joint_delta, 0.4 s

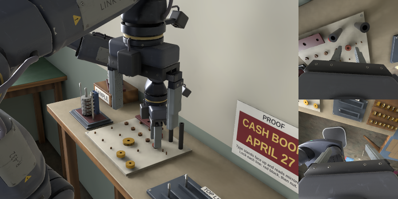R joints -5 -24 1 103 -20 102 3, 232 -307 300, 0 0 -100, 0 -100 0, 110. L joints -30 66 6 57 -24 71 3, 540 -102 29, 0 0 -100, -66 -75 0, 41. Torso joints 490. Camera -198 -657 567, 72 56 -41, 62 -79 0

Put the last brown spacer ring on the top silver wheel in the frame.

L502503498510498484503490
